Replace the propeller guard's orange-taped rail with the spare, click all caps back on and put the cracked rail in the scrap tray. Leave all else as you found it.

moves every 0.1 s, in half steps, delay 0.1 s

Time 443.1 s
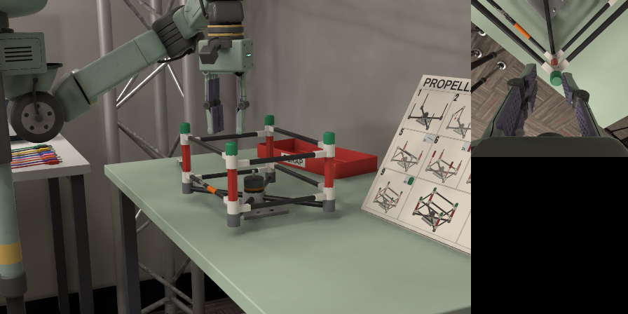C512 R497549540499600500587500451036e471511623

R502498492500596500500e508512490
R502500490500596500500e510516490
R502498490500598500500e513522488
R502500492500596500500e516528485
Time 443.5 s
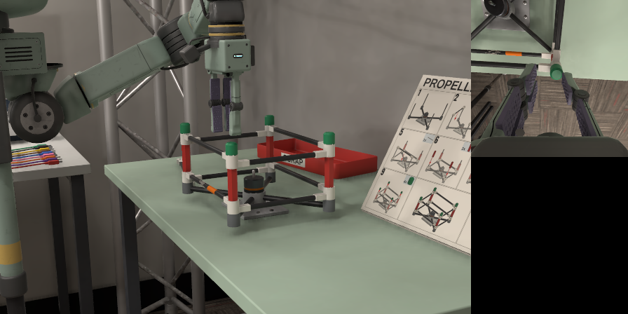C512 R498549539500600500536500407036e473515621

R502500492498598500500e513526488
R502500492498594500500e506510493
R502500492500588500500e504504491
R501506494500566498500e499494496
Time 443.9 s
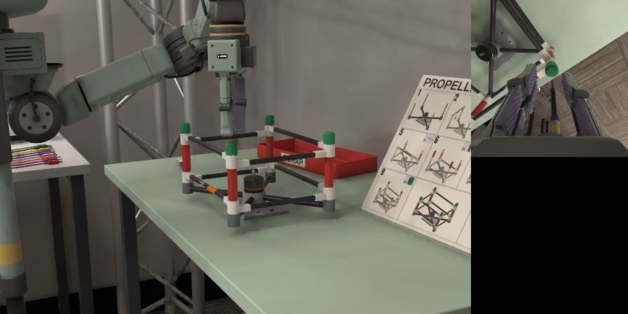C512 R498549537499600499469499405036e476520619

R501514496500540498500e495490503
R500512500500516500500e495490505
Re498494502
hold
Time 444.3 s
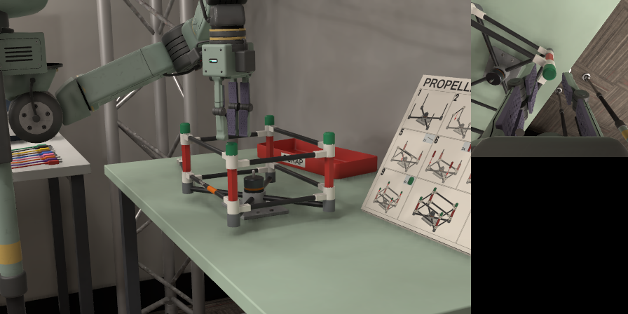C512 R499551536500600500440500420036e475518619

hold
R500514500
R500528498
R500532500
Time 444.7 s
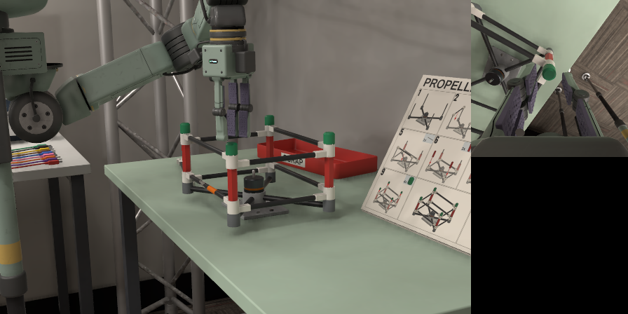C512 R499552536500600500440500420036e475518619

R500526500500500500464
R500516500
hold
hold
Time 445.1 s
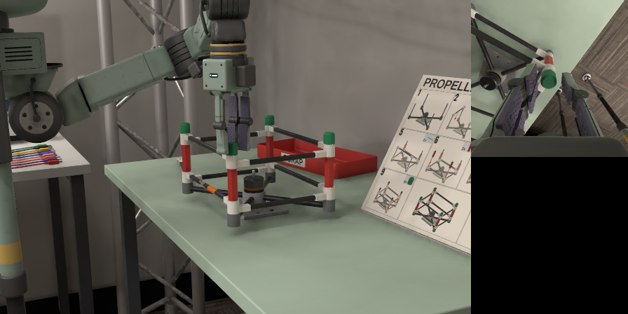C512 R499557536500600500440500420033e476521620

hold
hold
hold
hold
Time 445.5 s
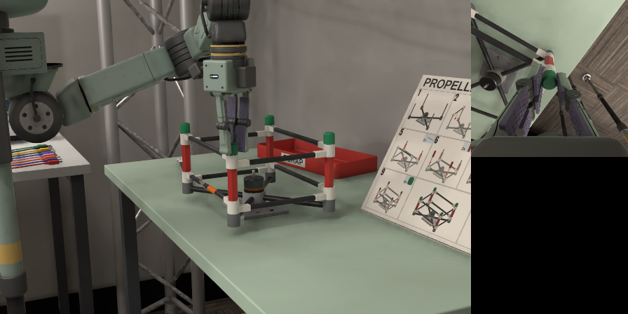C512 R499557536500600500440500420020e476521620

R500480500
R500462498
R501454494
R505464485
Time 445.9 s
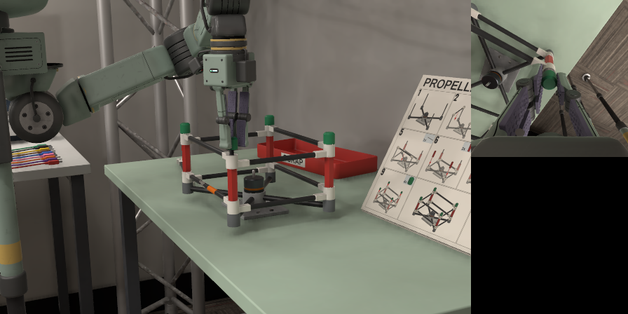C512 R499553536500600499440499420020e476520619

R513490470e501488467
R519518457
R525544440
R530558427
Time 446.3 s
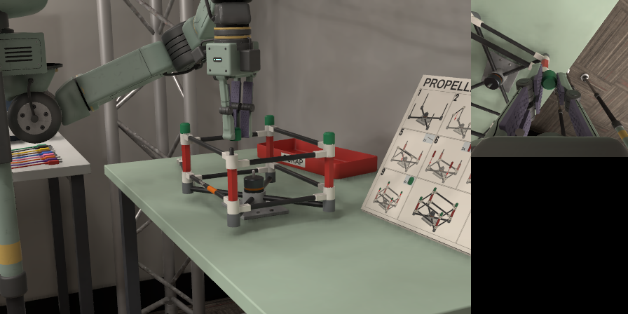C512 R501551530499600500440500420020e476518612

R534566417
R536566416e510528422
R536566416e505526419
R536564418
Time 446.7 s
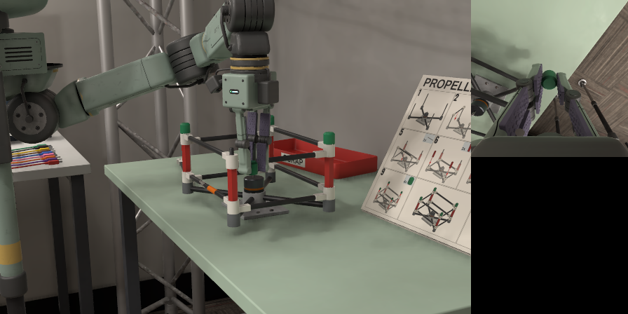C512 R508563514499600500440499420020e479524597

R536568416
R536566416
R533560423
R529554433
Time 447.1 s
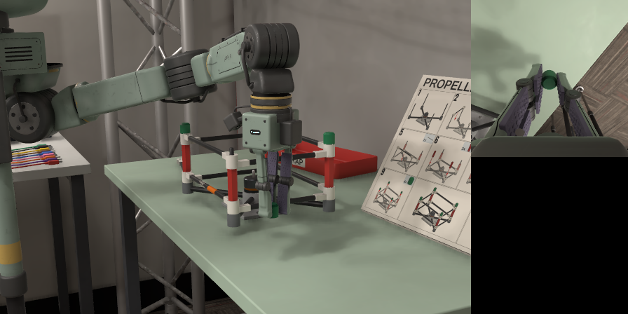C512 R515577497498600500440499420020e478532577

R523550448
R516548465
R508544483e495512485
R504540493e500510500
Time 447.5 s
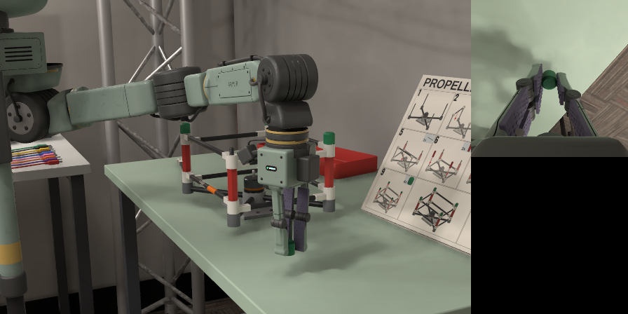C512 R520587486499600500440499420020e474538563

R502532498e503512505
R500526500e505516505
hold
R500504500
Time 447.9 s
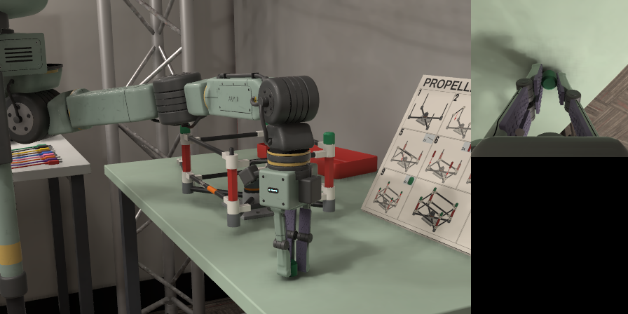C512 R520594485500600500440500420020e475540563

hold
hold
R500502500500500500512
hold
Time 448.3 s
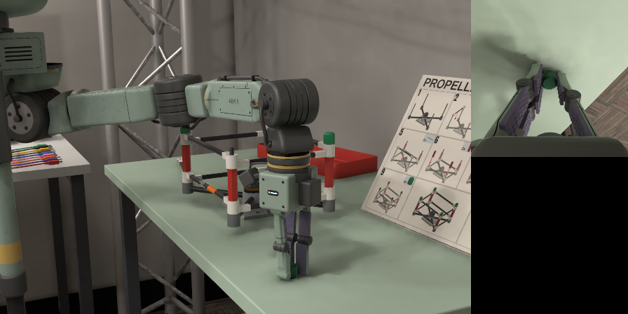C512 R520595485500600500440499420020e475541563

hold
hold
hold
hold
R500488500
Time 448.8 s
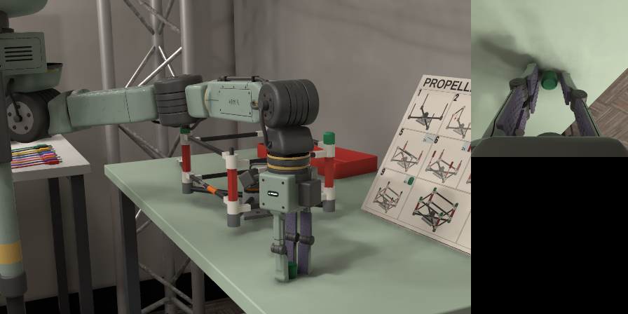C512 R520595485500600500440499420032e475541563

R500470500
R502442502
R501418504
R505402515500504498504
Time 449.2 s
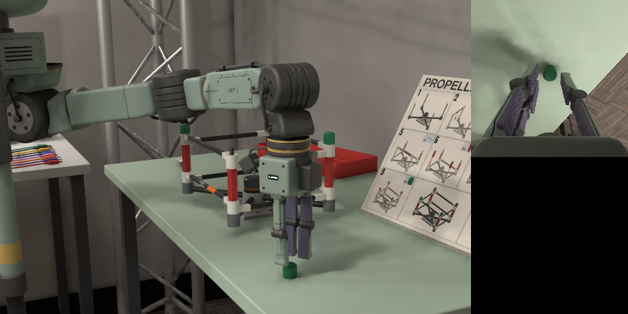C512 R520587485500600499440499420032e474538563

R510400531500508500500
R519412555500512500500e504452531
R525432573500516500500e511458553
R532448591502518500500e515470573
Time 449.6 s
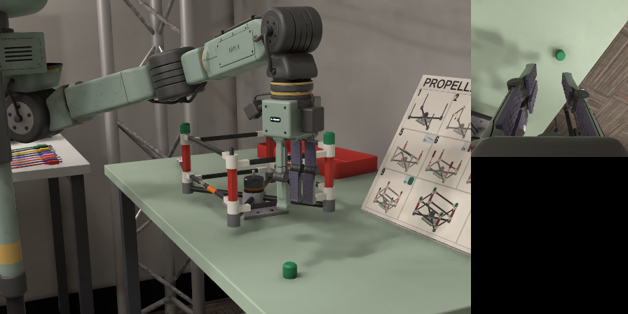C512 R523568493500600499435500424036e473529565

R534460597502520500500e518480578
R534468599500522500500e518482578
R534472599500522502500
R536470600500520502500
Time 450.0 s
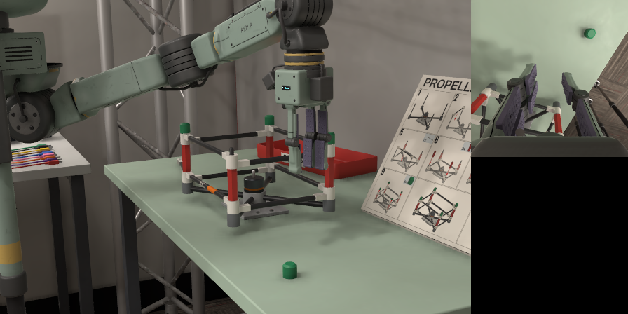C512 R530559513501600499424500435036e477523581

R536470600502520500500
R534470599502522500500
R534468601500522500500e500484557
R533470595500520500500e495482550
